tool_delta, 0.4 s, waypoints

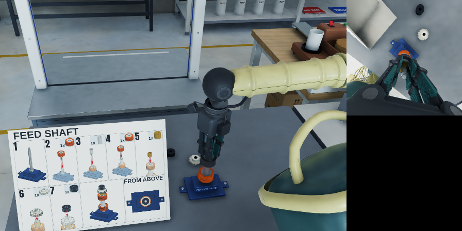R 136 681 720, 0 100 0, 78 0 62, 19. Base. Camera 850, 3 61 79, 100 -4 0

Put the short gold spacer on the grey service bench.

R502505424500500500492 B500500500
